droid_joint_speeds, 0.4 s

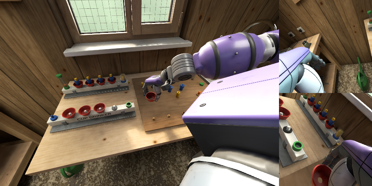R joints 67 108 -60 140 53 -42 57, 361 -345 111, -1 0 -100, 100 0 -1, 46, tips 15 14 125, 24 76 126, 6 75 125, -10 43 56. L joints 128 89 -62 121 91 -92 32, 399 361 341, 0 0 -100, -100 0 0, 96, tips 15 12 123, 21 -106 124, 4 -106 125, -13 -107 122. Torso joints 428. Base. Head -44 44. Camera 147 -57 474, 52 -50 -70, -69 -72 0

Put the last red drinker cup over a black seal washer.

[0.08, -1.11, 0.39, -0.07, -0.15, -1.14, 0.17, 0.67, 0.000, 0.000, 0.000, 0.000, 0.000, 0.000, 0.000, 0.000, 0.000, 0.000, 0.000, 0.000, 0.00, 0.00, 0.00, 0.00, 0.00, 0.00, 0.00, 0.00, 0.000, 0.000, 0.000, 0.000, 0.000, 0.000, 0.000, 0.000, 0.000, 0.000, 0.000, 0.000, 0.000, 0.000, 0.000, 0.000, 0.00, 0.00]
